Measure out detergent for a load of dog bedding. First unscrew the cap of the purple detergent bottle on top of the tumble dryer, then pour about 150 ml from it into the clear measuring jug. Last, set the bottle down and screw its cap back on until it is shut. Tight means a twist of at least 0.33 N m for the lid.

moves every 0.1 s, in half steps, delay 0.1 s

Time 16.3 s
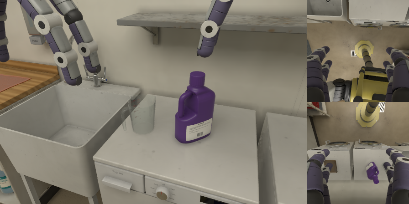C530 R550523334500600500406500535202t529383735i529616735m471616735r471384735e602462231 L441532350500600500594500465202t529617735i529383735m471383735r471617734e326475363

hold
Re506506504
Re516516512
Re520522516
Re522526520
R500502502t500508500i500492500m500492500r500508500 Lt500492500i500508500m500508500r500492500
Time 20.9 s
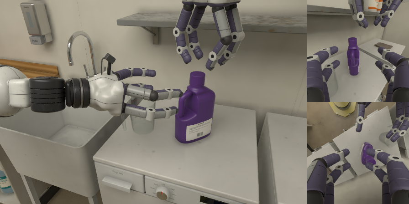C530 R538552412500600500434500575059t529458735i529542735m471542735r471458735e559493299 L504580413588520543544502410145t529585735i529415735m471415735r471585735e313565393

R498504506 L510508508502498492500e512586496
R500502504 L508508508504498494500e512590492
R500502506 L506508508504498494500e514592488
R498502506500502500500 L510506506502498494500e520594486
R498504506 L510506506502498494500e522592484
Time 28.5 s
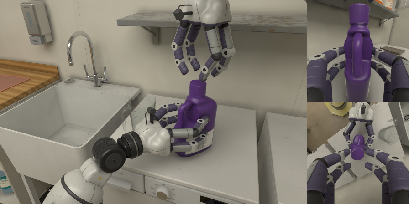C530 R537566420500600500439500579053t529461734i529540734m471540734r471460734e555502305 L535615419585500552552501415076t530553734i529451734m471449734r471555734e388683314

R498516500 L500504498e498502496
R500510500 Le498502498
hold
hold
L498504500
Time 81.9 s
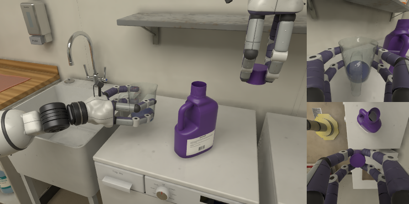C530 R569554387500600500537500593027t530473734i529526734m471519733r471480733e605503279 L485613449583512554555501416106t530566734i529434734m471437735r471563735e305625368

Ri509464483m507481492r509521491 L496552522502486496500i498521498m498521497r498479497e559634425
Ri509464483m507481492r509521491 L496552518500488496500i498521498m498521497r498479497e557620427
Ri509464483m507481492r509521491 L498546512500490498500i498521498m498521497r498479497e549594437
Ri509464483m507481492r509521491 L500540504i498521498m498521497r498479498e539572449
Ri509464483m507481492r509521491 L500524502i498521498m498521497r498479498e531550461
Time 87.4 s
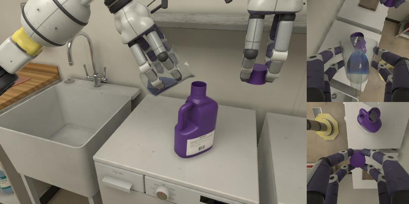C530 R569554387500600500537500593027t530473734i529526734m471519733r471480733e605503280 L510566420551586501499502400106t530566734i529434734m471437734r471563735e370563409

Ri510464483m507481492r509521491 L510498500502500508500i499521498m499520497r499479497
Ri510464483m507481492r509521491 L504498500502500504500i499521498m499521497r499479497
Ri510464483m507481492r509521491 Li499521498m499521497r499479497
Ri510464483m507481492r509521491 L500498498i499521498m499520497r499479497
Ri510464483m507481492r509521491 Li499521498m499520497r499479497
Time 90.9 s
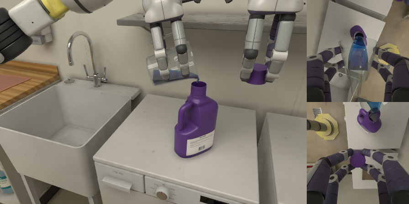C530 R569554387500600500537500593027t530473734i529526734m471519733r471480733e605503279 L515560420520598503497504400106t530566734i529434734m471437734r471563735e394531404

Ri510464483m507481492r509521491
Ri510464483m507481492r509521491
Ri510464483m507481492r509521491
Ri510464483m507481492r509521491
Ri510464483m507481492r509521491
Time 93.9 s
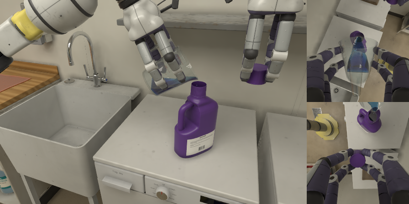C530 R569554387500600500537500593027t530473734i529526734m471519733r471480733e605503279 L512566420545589502498503400106t530566734i529434734m471437734r471563735e372547408

Ri510464483m507481492r509521491
Ri510464483m507481492r509521491
Ri510464483m507481492r509521491
Ri510464483m507480492r509521491
Ri510464483m507480492r509521491
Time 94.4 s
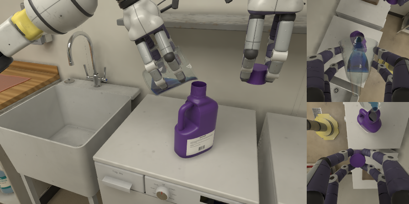C530 R569554387500600500537500593027t530473734i529526734m471519733r471480733e605503279 L512566420545590502498503400106t530566734i529434734m471437734r471563735e372547408

Ri510464483m507481492r509521491
Ri510464483m507481492r509522491
Ri510464483m507481492r509521491
Ri510464483m507480492r509521491
Ri510464483m507480492r509521491
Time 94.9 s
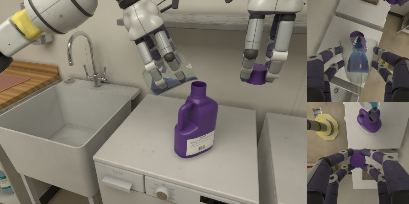C530 R569554387500600500537500593027t530473734i529526734m471519733r471480733e605503279 L512566420545590502498503400106t530566734i529434734m471437734r471563735e372547408

Ri510464483m507481492r509521491 L496498500500500498500
Ri510464483m507481492r509522491 L492498500500500494500
Ri510464483m507481492r509521491 L488496500500500490500
Ri510464483m507480492r509521491 L484496500500500486500
Ri510464483m507480492r509521491 L480498502498500484500
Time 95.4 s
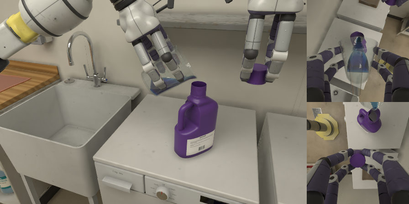C530 R569554387500600500537500593027t530473734i529526734m471519733r471480733e605503279 L510565420551586503499504400106t530566734i529434734m471437734r471563735e365550408

Ri510464483m507481492r509522491 L478500502498500482500
Ri510464483m507481492r509522491 L474498502498500480500
Ri510464483m507480492r509521491 L472502499498500478500
Ri510464483m507480492r509521491 L470502499496502476500
Ri510464483m507480492r509521491 L468506501496502476500
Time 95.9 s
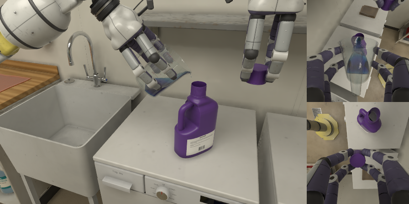C530 R569554387500600500537500593027t530473734i529526734m471519733r471480733e605503279 L505565420566575502500503400106t530566734i529434734m471437734r471563735e347561406

Ri510464483m507481492r509522491 L466510503496502474500
Ri510464483m507481492r509522491 L466514501499502472500
Ri510464483m507480492r509521491 L468516501499500470500
Ri510464483m507480492r509521491 L468520501497500470500
Ri510464483m507480492r509522491 L468524501497502472500
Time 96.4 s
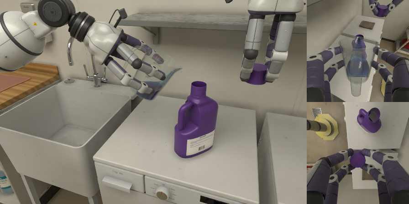C530 R569554387500600500537500593027t530473734i529526734m471519733r471480733e605503279 L498568421582557502501503400106t530566734i529434734m471437734r471563734e329573400

Ri510464483m507481492r509522491 L470530503499500472500
Ri510464483m507481492r509522491 L474534508498498474500
Ri510464483m507480492r509521491 L478540514500492476500
Ri510464483m507480492r509521491 L482544522500486480500e439522457
Ri510464483m507480492r509522491 L486546526502482484500e449512463
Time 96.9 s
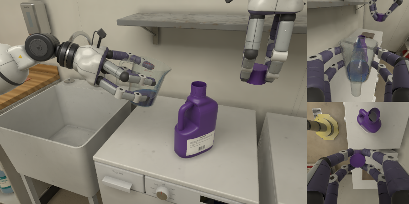C530 R569554387500600500537500593027t530473734i529526734m471519733r471480733e605503279 L491577424594535507507502400106t530566734i529434734m471437734r471563734e305586386

Ri510464483m507481492r509522491 L487548532502478488500
Ri510464483m507481492r509522490 L489552536502474490500
Ri510464483m507480492r509521490 L491550536502474490500
Ri510464483m507480492r509521491 L491546536504474492500
Ri510464483m507480492r509521491 L493546534504476492500
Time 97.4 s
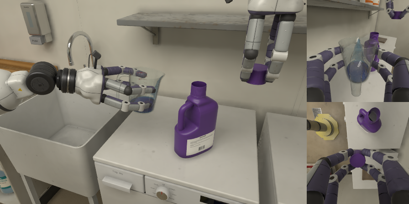C530 R569554387500600500537500593027t530473734i529526734m471519733r471480733e605503279 L488590434593524529529503404106t530566734i529434734m471437734r471563734e298592379

Ri510464483m507481492r509521491 L495548534502476492500
Ri510464483m507481492r509521491 L495552536502476492500e516578480
Ri510464483m507480492r509521491 L495556538502476492500e520590474
Ri510464483m507480492r509521491 L493560540504476492500e529608465
Ri510464483m507480492r509521491 L493568540502476492500e537626455
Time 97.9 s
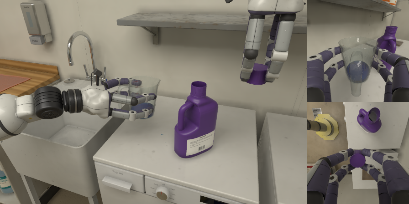C530 R569554387500600500537500593027t530473734i529526734m471519733r471480733e605503279 L486604444587516547547502412106t530566734i529434734m471437734r471563734e302612373

Ri510464483m507481492r509521491 L493570538502476492500e547640441
Ri510464483m507481492r509521491 L495568534502478492500e557648429
Ri510464483m507480492r509521491 L495562528502482494500e557630429
Ri510464483m507480492r509521491 L498556520502486496500e553608435
Ri510464483m507480492r509521491 L500548512e547588441
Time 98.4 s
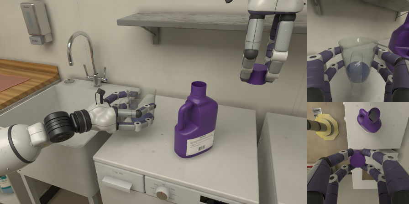C530 R569554387500600500537500593027t530473734i529526734m471519733r471480733e605503279 L484621453580510559559501419106t530566734i529434734m471437734r471563734e313643357

Ri510464483m507480492r509521491 L500538506500494498500e539570449
Ri510464483m507480492r509521491 L500526502e529550463
Ri510464483m507480492r509521491 L500520500e523536472
Ri510464483m507480492r509521491 L502512500e518526480
Ri510464483m507480492r509521491 L502506500e516520484
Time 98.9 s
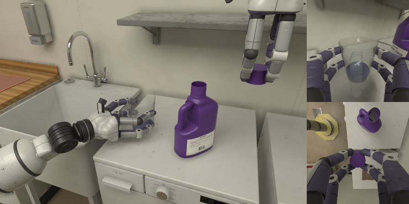C530 R569554387500600500537500593027t530473734i529526734m471519733r471480733e605503279 L484628454579510561561500421106t530566734i529434734m471437734r471563734e318654349

Ri510464483m507480492r509521491 L500502500e512514490
Ri510464483m507480492r509521491 Le506506496
Ri510464483m507480492r509521491 L500500500498498500500
Ri510464483m507480492r509521491
Ri510464483m507480492r509521491
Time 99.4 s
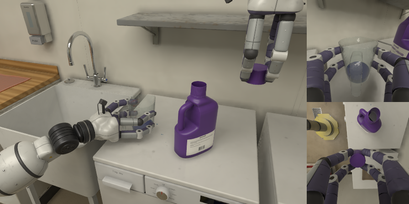C530 R569554387500600500537500593027t530473734i529526734m471519733r471480733e605503279 L484628454578510561562500421106t530566734i529434734m471437734r471563734e320656347

Ri510464483m507480492r509521491
Ri510464483m507480492r509521491
Ri510464483m507480492r509521491
Ri510464483m507480492r509521491
Ri510464483m507480492r509521491
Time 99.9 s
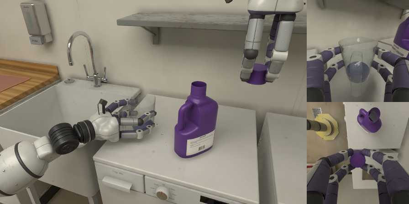C530 R569554387500600500537500593027t530473734i529526734m471519733r471480733e605503279 L484628454578510561562500421106t530566734i529434734m471437734r471563734e321656347

Ri510464483m507480492r509521491 Lt500488499i500519498m500518498r500481498
Ri510464483m507480492r509521491 Lt500494499i500509499m500508499r500491499
Ri510464483m507480492r509521491 Lt500501500i500499500m500499500r500501500e504504496
Ri510464483m507480492r509521491 Lt500502500i500498500m500498500r500502500
Ri510464483m507480492r509521491 Lt500501500i500499500m500499500r500501500
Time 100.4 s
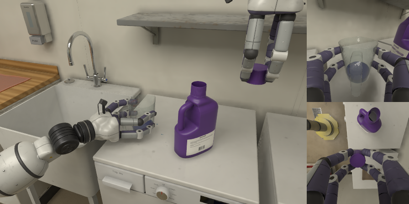C530 R569554387500600500537500593027t530473734i529526734m471519733r471480733e605503279 L484628454578510561562500421109t530568734i529433734m471435734r471565734e321657347

Ri510464483m507480492r509521491 Lt500502500i500498500m500498500r500502500
Ri510464483m507480492r509521491 Lt500503500i500497500m500497500r500503500
Ri510464483m507480492r509521491 Lt500503500r500503500
Ri510464483m507480492r509521491 Lt500501500m500495500r500504500
Ri510464483m507480492r509521491 Lt500502500i500497500m500494500r500505500
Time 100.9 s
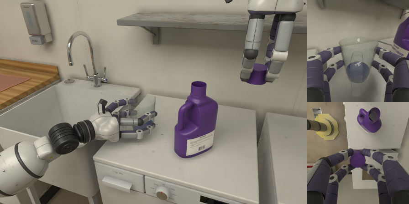C530 R569554387500600500537500593027t530473734i529526734m471519733r471480733e605503279 L484628454578510561562500421116t530572734i529430734m471432734r471569734e321657346

Ri510464483m507480492r509521491 Li500497500
Ri510464483m507480492r509521491
Ri510464483m507480492r509521491 Lt499502500i500498500m500498500r500502500
Ri510464483m507480492r509521491 Lt499503500i500496500m500497500r500504500
Ri510464483m507480492r509521491 Li500497500m500497500
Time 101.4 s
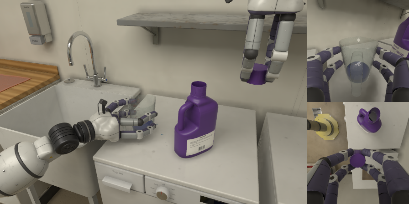C530 R569554387500600500537500593027t530473734i529526734m471519733r471480733e605503279 L484628454578510561562500421123t529575734i529426734m471426735r471574735e321657346

Ri510464483m507480492r509521491
Ri510464483m507480492r509521491 Lt500502500i500498500m500498500r500502500
Ri510464483m507480492r509521491 Lt500503500i500497500m500497500r500503500
Ri510464483m507480492r509521491 Li500497500m500497500
Ri510464483m507480492r509521491
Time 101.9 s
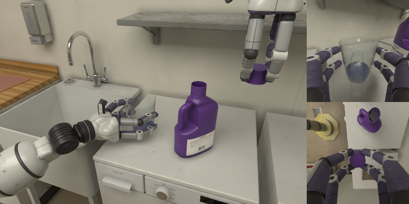C530 R569554387500600500537500593027t530473734i529526734m471519733r471480733e605503279 L484628454578510561562500421130t529578734i529423734m471423735r471578735e321657346

Ri510464483m507480492r509521491 Lt500501500i500498500m500498500r500502500
Ri510464483m507480492r509521491 L500494498t500503500i500497500m500497500r500503500e504504496
Ri510464483m507480492r509521491 L498488498t500501500i500498500m500498500r500502500e506508494
R498500502i510464483m507480492r509521491 L494476496t500505500i500495500m500495500r500505500e510512492
R494500508i510464483m507480492r509521491 L492466494t500501500i500498500m500498500r500501500e514514492
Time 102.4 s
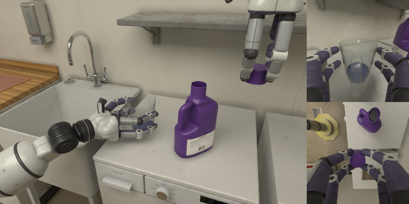C530 R569554387500600500537500593027t530473734i529526734m471519733r471480733e605503279 L484627453578510561562500421135t529580734i529420734m471420735r471580735e322657346

R488500516i510464483m507480492r509521491 L490450492t500506500i500494500m500494500r500506500e512506500
R482500524i510464483m507480492r509521491 L488438490t500501500i500499500m500499500r500501500e502492512
R475500534i510464483m507480492r509521491 L482432486t500504500i500495500m500495500r500505500e490482518
R467500539i510463482m507479491r509522490 L474430480i500497500m500497500e480476518
R463500545i510463482m507479491r509522490 L468432473502502500500e470474513
